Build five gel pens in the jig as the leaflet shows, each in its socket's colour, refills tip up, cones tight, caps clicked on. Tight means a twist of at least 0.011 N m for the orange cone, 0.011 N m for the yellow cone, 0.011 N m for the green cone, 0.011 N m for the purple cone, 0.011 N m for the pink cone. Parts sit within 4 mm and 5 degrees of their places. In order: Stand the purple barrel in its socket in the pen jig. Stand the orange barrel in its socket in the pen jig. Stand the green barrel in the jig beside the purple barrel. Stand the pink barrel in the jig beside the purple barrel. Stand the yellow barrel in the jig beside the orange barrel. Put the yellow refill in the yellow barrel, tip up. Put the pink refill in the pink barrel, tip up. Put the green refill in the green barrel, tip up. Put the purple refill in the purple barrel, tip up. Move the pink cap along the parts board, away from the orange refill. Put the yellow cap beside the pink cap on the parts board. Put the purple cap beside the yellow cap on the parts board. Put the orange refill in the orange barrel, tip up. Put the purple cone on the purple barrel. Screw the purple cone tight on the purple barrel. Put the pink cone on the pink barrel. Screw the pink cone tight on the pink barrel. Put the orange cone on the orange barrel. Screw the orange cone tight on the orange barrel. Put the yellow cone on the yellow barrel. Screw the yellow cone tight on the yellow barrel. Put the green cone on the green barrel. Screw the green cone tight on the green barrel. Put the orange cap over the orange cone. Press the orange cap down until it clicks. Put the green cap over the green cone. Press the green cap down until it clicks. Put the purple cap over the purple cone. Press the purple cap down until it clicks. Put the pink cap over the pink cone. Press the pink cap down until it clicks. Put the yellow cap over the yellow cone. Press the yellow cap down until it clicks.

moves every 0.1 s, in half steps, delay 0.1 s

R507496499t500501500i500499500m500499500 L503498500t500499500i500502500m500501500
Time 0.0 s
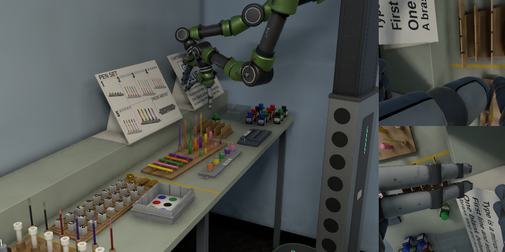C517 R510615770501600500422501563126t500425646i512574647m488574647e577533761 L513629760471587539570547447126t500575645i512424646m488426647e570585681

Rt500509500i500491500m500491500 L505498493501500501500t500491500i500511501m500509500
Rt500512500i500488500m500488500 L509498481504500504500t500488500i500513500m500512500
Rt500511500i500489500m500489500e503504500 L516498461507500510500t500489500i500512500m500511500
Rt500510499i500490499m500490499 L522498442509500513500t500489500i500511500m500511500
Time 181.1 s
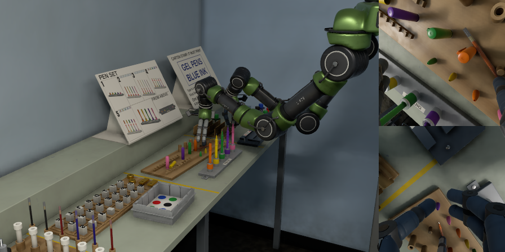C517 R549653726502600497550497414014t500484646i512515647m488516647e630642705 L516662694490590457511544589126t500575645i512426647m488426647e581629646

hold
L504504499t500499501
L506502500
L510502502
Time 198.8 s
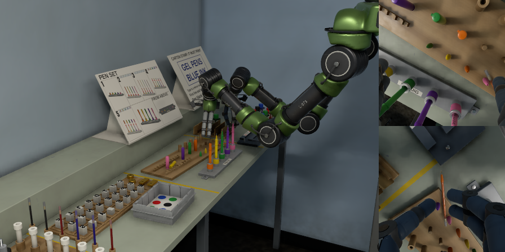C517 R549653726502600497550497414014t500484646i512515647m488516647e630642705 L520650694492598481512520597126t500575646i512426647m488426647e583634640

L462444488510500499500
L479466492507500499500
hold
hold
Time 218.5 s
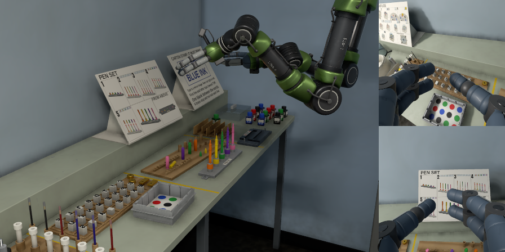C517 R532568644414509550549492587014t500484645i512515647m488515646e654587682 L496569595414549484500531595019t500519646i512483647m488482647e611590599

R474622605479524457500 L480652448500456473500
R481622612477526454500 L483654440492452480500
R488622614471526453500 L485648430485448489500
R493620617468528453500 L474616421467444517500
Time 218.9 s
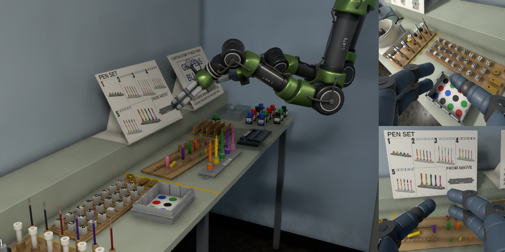C517 R528590662427536558558488580014t500484645i512515647m488515646e652587685 L492596585429560463480533592020t500519646i512482647m488482647e614590600

R498620619464530455500 L461568422450446549500
R503616622459532456500 L452488463442466575500
R509614625452534457500 L455420516442492588500
R514612628447536459500 L467378571452514587500
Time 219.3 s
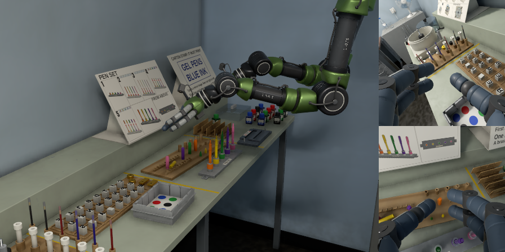C517 R527611682451565558569488572014t500484645i512515647m488515646e649586690 L485605573432528432446545572020t500519646i512482647m488482647e618591601

R521608633439540461500 L483374605464526579500
R529604636432546462500 L501388629474536570500
R535596633427548464500 L514406639482540560500
R532578606437540473500 L520436620488534543500
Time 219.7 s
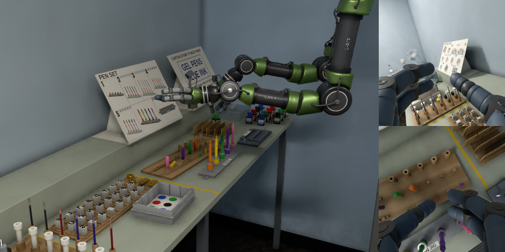C517 R531631703481591538582494557014t500484645i512515647m488515646e644585697 L482584590421482442439533572020t500519646i512482647m488482647e622591602

R527558573454530482500 L521460594493526531500
R521542549466522490500 L521478570498520521500
R520536539473518492500 L520486560498518515500
R518536538475518493500 L520488557499518514500
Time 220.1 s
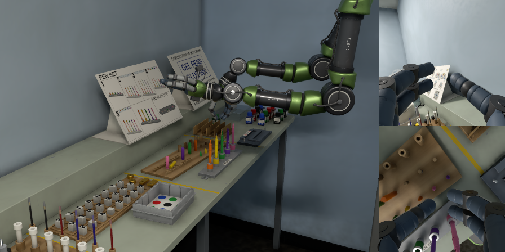C517 R536641716496599513591498542014t500484645i512515647m488515646e640584705 L485577607417466455446526580020t500519646i512482647m488482647e625592602

R517548533478514493500 L524492570501522513500
R510576523483510496500 L537502602502534514500
R507594513 L551516632504544513500
R504592504497502500500 L564536647507550507500
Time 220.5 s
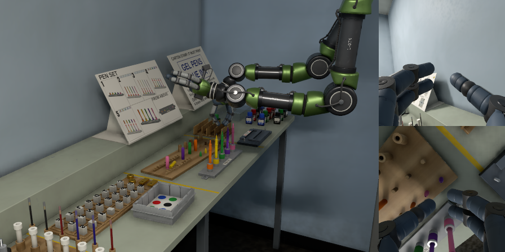C517 R538651721500600500594500535014t500484645i512515647m488515646e639583709 L489577620415460467456521587020t500519646i512482647m488482647e628592602

R504570502 L573554645508550500500
R504540499 L579568636509548495500
L584580627509546489500
L587592618509544483500
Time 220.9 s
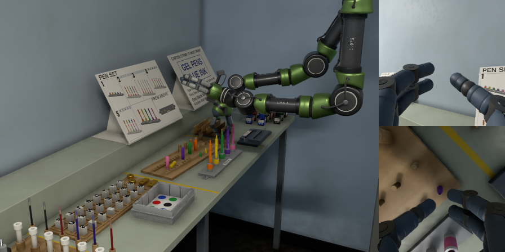C517 R538663721500600500594500534014t500484645i512515647m488515646e636582710 L500586645409461489482516597020t500519646i512482647m488482647e633592600

L590602607509544478500
L594608596508542473500
L597614585506538471500
L601618575504536469500
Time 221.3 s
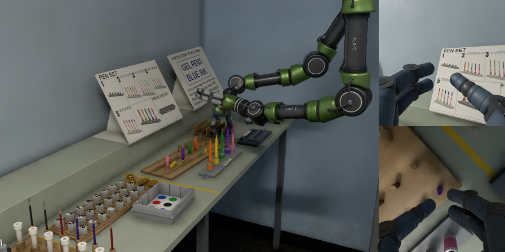C517 R538663721500600500594500534014t500484645i512515647m488515646e636581710 L515603663404473511508511599020t500519646i512482647m488482647e637591597

L605622564501534466500
L608624553500532465500
L611626542499530463500
L613626532497528462500
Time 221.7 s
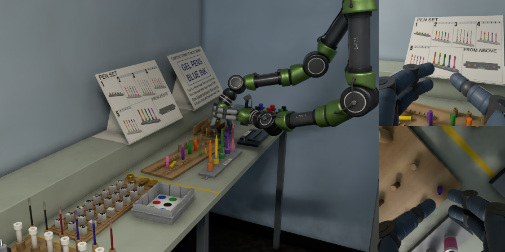C517 R538663721500600500594500534014t500484645i512515647m488515646e636581710 L532624674405491529528507596020t500519646i512482647m488482647e641590592

L609624522496524463500
L599624513496520466500
L578614508496516471500
L545596505
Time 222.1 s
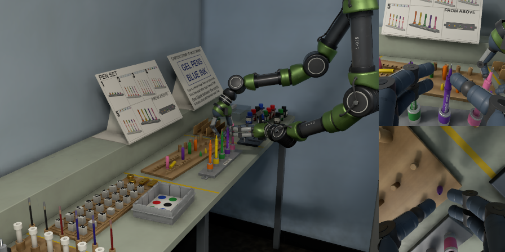C517 R538663721500600500594500534014t500484645i512515647m488515646e636581710 L550646678410512541541501591020t500519646i512482647m488482647e642590588

L518570505498506491500
L504540504
hold
hold
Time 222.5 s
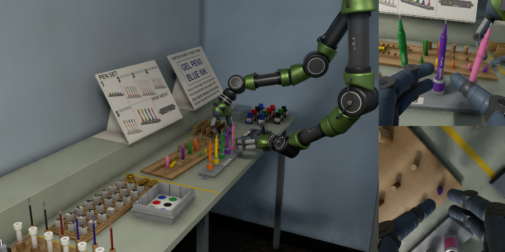C517 R538663721500600500594500534014t500484645i512515647m488515646e636581710 L553657679412517544545500589020t500519646i512482647m488482647e639590591

hold
L501498499
hold
R501500499
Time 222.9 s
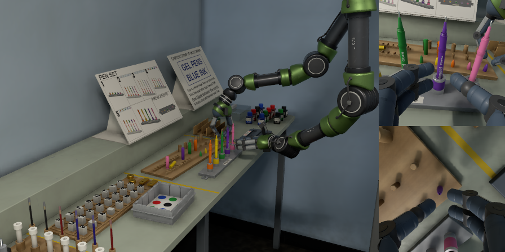C517 R538663721500600500594500534014t500484645i512515647m488515646e636581710 L554658679412517544545500589020t500519646i512482647m488482647e639591591

hold
R500500497
hold
hold
hold
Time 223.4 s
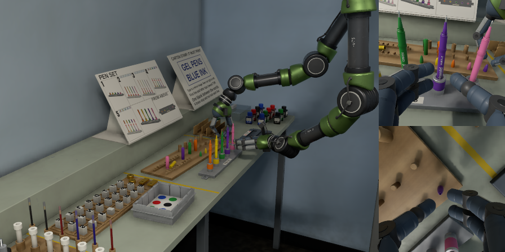C517 R538663721500600500594500534014t500484645i512515647m488515646e636581710 L553658679412517544545500589020t500519646i512482647m488482647e639591591

R501516501 L483506508
R501532501 L461512517
R501544501 L447512525
R500542500 L449508525
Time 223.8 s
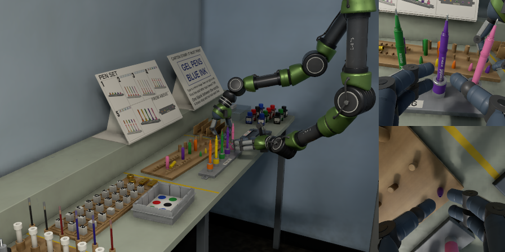C517 R538666721500600500594500534014t500484645i512515647m488515646e635581710 L550659680412517544545500589020t500519646i512482647m488482647e637591594

R500528500 L467502517
hold
L499498501
L501498499
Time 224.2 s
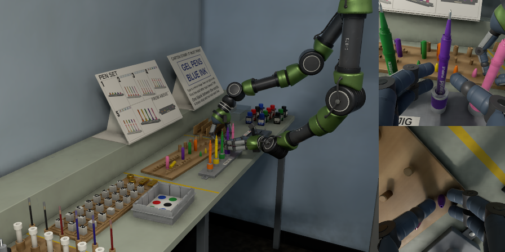C517 R538671721500600500594500534014t500484645i512515647m488515646e632579711 L544660683412517544545500589020t500519646i512482647m488482647e632592599

hold
hold
Rt500504500i500495500m500496500 Lt500494500i500505500m500505500
hold
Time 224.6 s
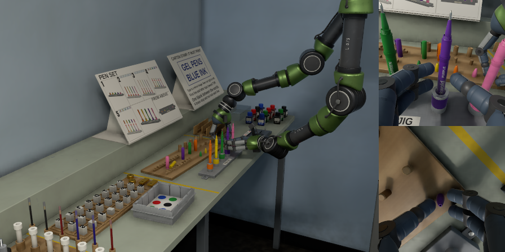C517 R538671721500600500594500534014t500484645i512515647m488515646e632579710 L544660683412517544545500589020t500519646i512482647m488482647e632592599

Rt500504500i500494500m500496500 Li500505500m500505500
Rt500504500i500494499m500496500 Lt500494500i500505500m500506500
Rt500504500i500494499m500496500 Lt500494500i500505500m500505500
Rt500499500i500499500m500496500 Lt500499500i500502500m500506500
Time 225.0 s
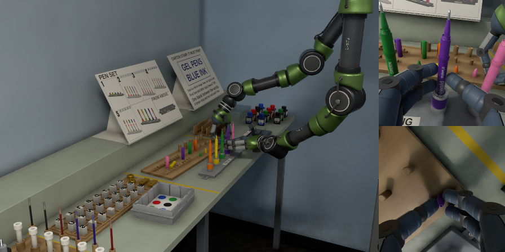C517 R538671721500600500594500534006t500488645i512510647m488511646e632579710 L544660683412517544545500589009t500513646i512487647m488487647e632592599

Rt500499500m500495500 Lt500497499i500502499m500502499
Rt500501499i500499499m500498500 Lt500497498
Rt500504499i500498499
Rm500501499
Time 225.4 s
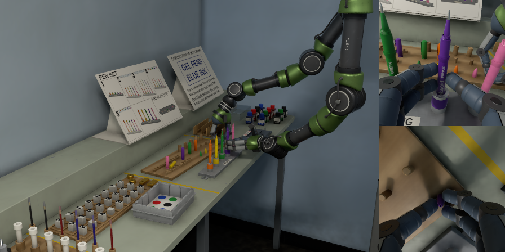C517 R538671721500600500594500534003t500487645i512509647m488506646e632579710 L544660683412517544545500589007t500512646i512488647m488488647e632592599

Ri500497499
hold
R501490499m500501500
R501474499
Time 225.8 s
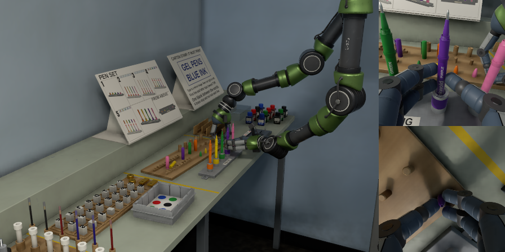C517 R538671721500600500594500534002t500489645i512509647m488507646e632579710 L544660683412517544545500589007t500512646i512487647m488488647e632592599

R501460499
R503450500
R504446499511488506500
R504438496526468517500
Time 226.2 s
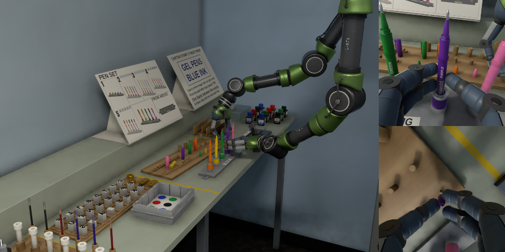C517 R538665721500600500594500535002t500489645i512509647m488507646e634581710 L544660683412517544545500589007t500512646i512487647m488488647e632592599

R507438493548442526500
R507436493569418534500
R509440495586400535500
R509442495595392532500
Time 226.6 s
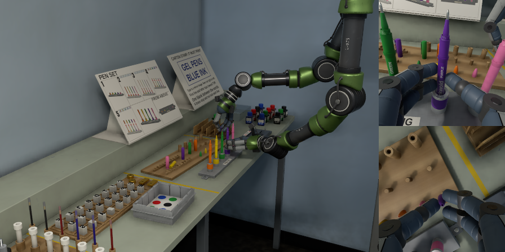C517 R538656721485597521581500559002t500489645i512509647m488507646e645586706 L544660683412517544545500589007t500512646i512487647m488488647e632592599

R509446495599390528500
R507448493599390526500
R507450493601392521500
R507452490601392519500
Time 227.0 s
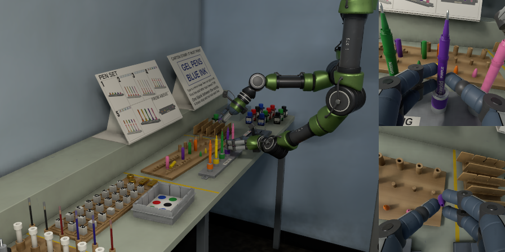C517 R538646721446570547534467588002t500489645i512509647m488507646e660590702 L544660683412517544545500589007t500512646i512487647m488488647e631592599

R509452489604392516500
R508454485604392513500
R507456480604392510500
R507462475603392509500
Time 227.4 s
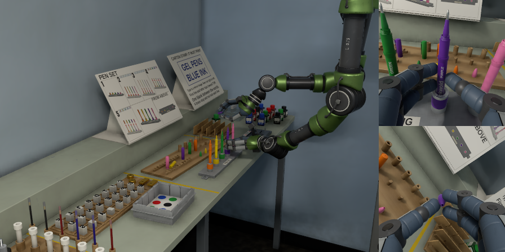C517 R539636718411534529486417553002t500489645i512509647m488507646e670591702 L544660683412517544545500589007t500512646i512487647m488488647e631592599

R507468469603390506500
R506472465603390506500
R505478461603390503500
R505482458602390502500
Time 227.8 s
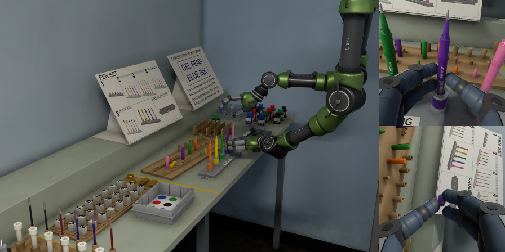C517 R539630712404525485477404483002t500489645i512509647m488507646e673592702 L544660683412517544545500589007t500512646i512487647m488488647e631592599

R503488456602390499500
R503494456601388497500
R501496453599386496500
R502498452598386494500
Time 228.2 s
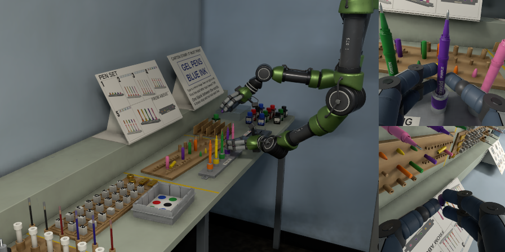C517 R540629704427546450508433427002t500489645i512509647m488507646e668591703 L544660683412517544545500589007t500512646i512487647m488488647e631592599

R502500449597386493500
R501502448597384493500
R501504445595382491500
R503504441594382490500
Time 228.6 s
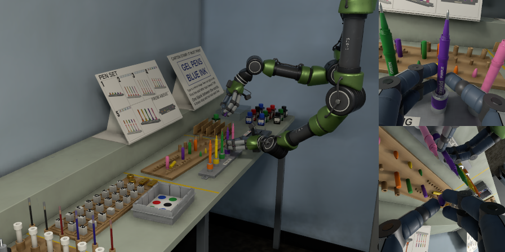C517 R540630696466579449560476423002t500489645i512509647m488507646e657589703 L544660683412517544545500589007t500512646i512487647m488488647e631592599

R503504438588384490500
R504504439583390489500 Lt500498499m500503498
R504510448567408490500
R506520462546436493500
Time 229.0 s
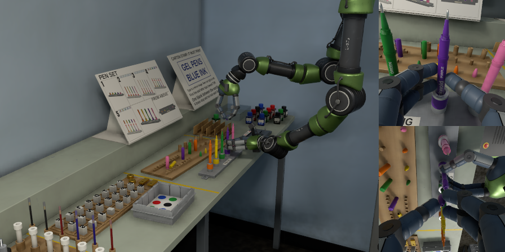C517 R541632687494598479594499465002t500489645i512509647m488507646e647587699 L544660683412517544545500589007t500512646i512487647m488488647e631592599

R504522478526464495500
R505516490510484499500
hold
R503502500
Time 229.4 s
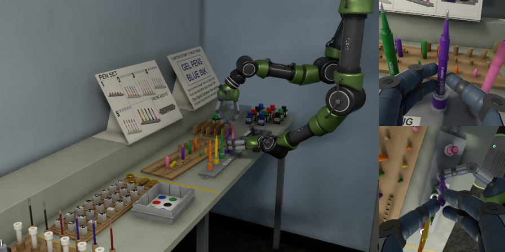C517 R542635683500600500600500494002t500489645i512509647m488507646e644585695 L544660683412517544545500589008t500513646i512487647m488488646e631592599

hold
R503500500500500500500
R503500500i500495498m500499500 Lt500497499i500504498
R503508500t500503499 Lt500496498m500503499
R503520497501498501500
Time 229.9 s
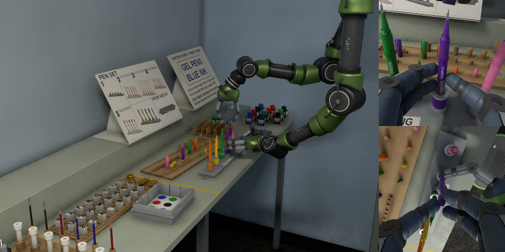C517 R542635683500600500600500494002t500489645i512509647m488507646e645585695 L544660683412517544545500589007t500512646i512488647m488488646e631592599

R503528497m500499500
R504532499 Lt500496499m500504499
R503528500
R503522500
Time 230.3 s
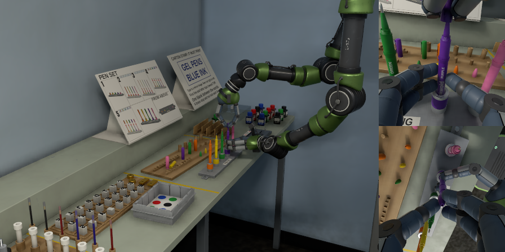C517 R542639682500600500600500495001t500490645i512509647m488506646e645586695 L544660683412517544545500589007t500512645i512488646m488488646e631592599

R503514500
R503506500500506500500
R500500500500530500500
R497498503500562500500
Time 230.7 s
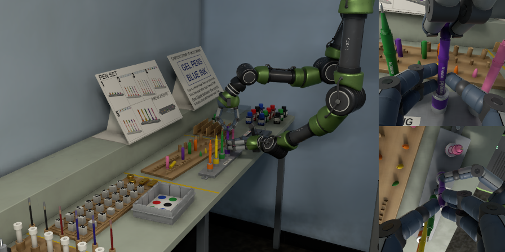C517 R542642682500600500600500494001t500490645i512509646m488506646e645586695 L544660683412517544545500589007t500512646i512488646m488489646e631592599

R496498501500598500500
R496498504500622500500
R496498504499638499500
R495498507497642497500
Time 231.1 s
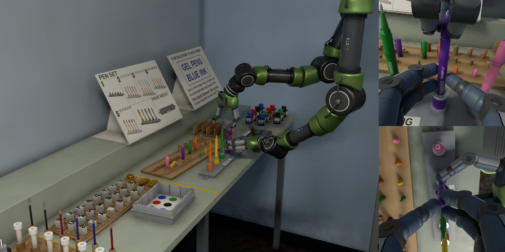C517 R541642683501600500587499450000t500490645i512509646m488506646e641584693 L544660683412517544545500589007t500512646i512488646m488489646e631592599

R498498510490644495500
R500500511483642494500
R504500513476642498500
R508500512470642500500
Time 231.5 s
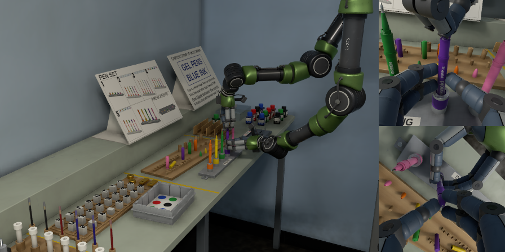C517 R540642684500600493522493403000t500490645i512509646m488506646e628577689 L544660683412517544545500589007t500512646i512488646m488489646e631592599

R514500512469640507500
R517500509471640513500
R517500506477640516500
R517500501482642516500
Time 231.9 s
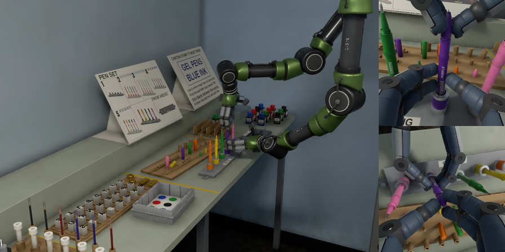C517 R541642685485597482445476420000t500490645i512509647m488506646e625576693 L544660683412517544545500589007t500512646i512488646m488489646e631592599

R516500496490642512500
R512500495494644505500
R509500492496644496500
R506498492496644487500
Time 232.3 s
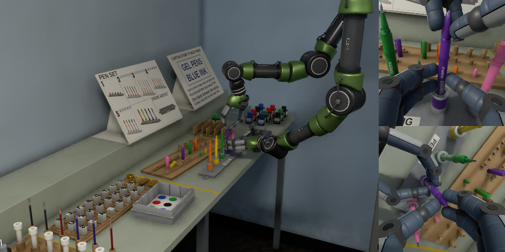C517 R543643685466594496407466487000t500490645i512509647m488506646e631579695 L544660683412517544545500589007t500512646i512488646m488489647e631592599

R503498492491642481500
R502498496485640478500
R500498497475640479500
R501498499471640483500
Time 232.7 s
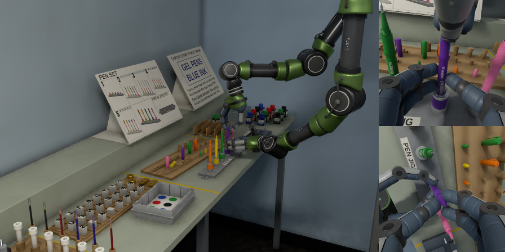C517 R543643684480597516426475562000t500490645i512509647m488506646e627577695 L544660683412517544545500589007t500512646i512488646m488489647e631592599

R501498499469640490500
R503498497472642496500
R503498497477642502500
R502498496483642505500
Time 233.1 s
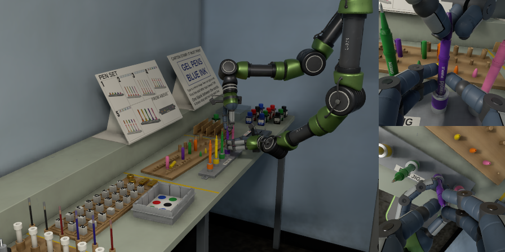C517 R543642684498600510484490598000t500490645i512509647m488506646e629578699 L544660683412517544545500589007t500512646i512488646m488489647e632592599

R499498496491642505500
R497498494497640506500
R497500497498628504500
R497500497500608506500
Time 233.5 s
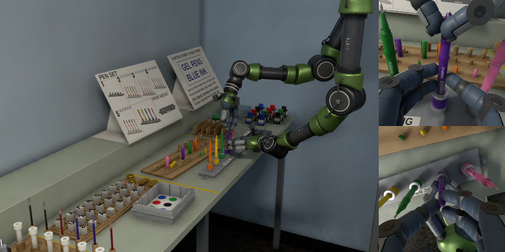C517 R543642683502600501570498572000t500490645i512509647m488506646e641584699 L544660683412517544545500589007t500512646i512488646m488489647e632592599

R500500500501570504500
R500498500
hold
hold
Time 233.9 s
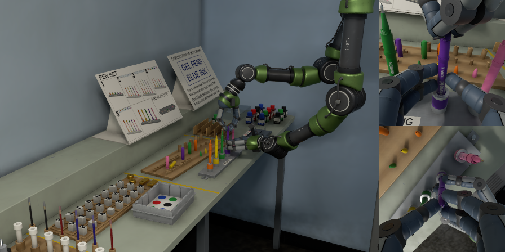C517 R542643682500600500595500530000t500490645i512509647m488506646e645586697 L544660683412517544545500589007t500512646i512488646m488489647e631592599

hold
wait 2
R504500502
hold
R504500502
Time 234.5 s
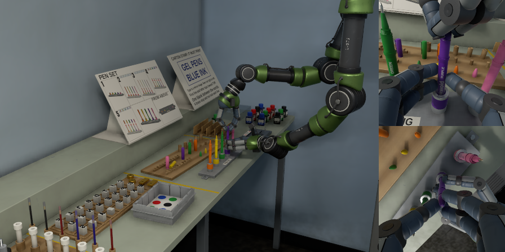C517 R542643682500600501595500530000t500490645i512509647m488506646e645586697 L544660683412517544545500589007t500512646i512488646m488489647e631592599

hold
hold
Rt500501500i500497499
Rt500501500i500499500
Rt500498500i500502500m500502500
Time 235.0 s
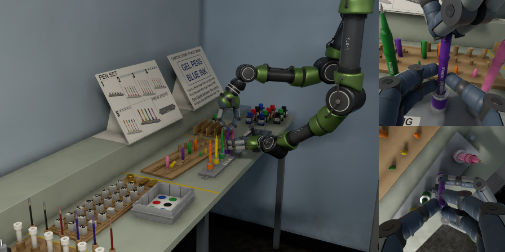C517 R543643683500600501595500530001t500490645i512509647m488506646e645586697 L544660683412517544545500589007t500512646i512488646m488489647e631592599

Rt500497500i500503500m500503500
Rt500496500i500504500m500505500
Rt500494500i500507500m500508501
Rt500496500i500505500m500507501
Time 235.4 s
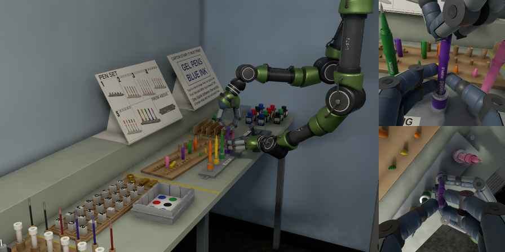C517 R543643683500600501595500530006t500487645i512511647m488508646e646586697 L544660683412517544545500589007t500512646i512488646m488489647e631592599

Rt500497500m500506501
hold
hold
R503498500500498500500
R501502499500492500500
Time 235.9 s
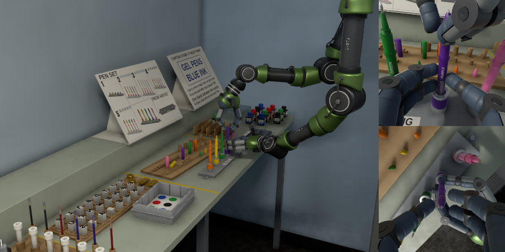C517 R543643683500600501595500530016t500483645i512516647m488516647e646586697 L544660683412517544545500589007t500512646i512488646m488489647e631592599

R501502499500474500500
R503502497499448499500
R506498500499416499500
R506498503499388499500
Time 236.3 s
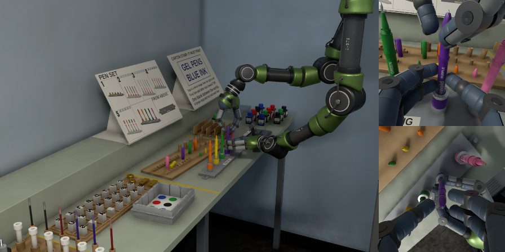C517 R543643682500600501591499542017t500482645i512516647m488516647e645586698 L544660683412517544545500589007t500512646i512488646m488489647e631592599

R504496504499370501500
R504496504499360501500
R504496504500358500500
R504498504504358499500
